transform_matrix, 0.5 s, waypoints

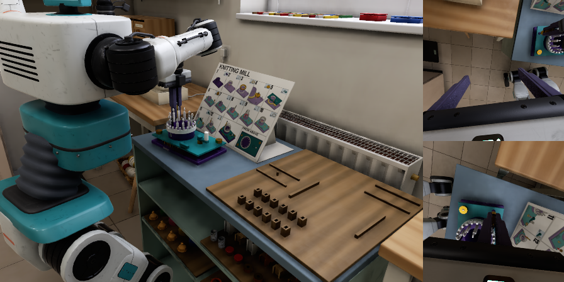R 497 79 819, 0 0 -100, 99 -10 0, 9. L 399 324 1007, 0 0 -100, 0 -100 0, 128. Base. Camera -358 -750 1236, 73 55 -41, 61 -79 1
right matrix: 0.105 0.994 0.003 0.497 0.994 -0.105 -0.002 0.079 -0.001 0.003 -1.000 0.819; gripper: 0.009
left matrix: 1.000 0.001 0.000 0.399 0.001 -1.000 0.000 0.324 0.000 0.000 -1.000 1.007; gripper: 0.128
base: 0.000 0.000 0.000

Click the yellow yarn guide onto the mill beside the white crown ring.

right matrix: 0.105 0.994 0.002 0.497 0.994 -0.105 -0.002 0.079 -0.001 0.003 -1.000 0.814; gripper: 0.000
left matrix: 1.000 0.001 0.001 0.399 0.001 -1.000 0.000 0.324 0.001 0.000 -1.000 1.007
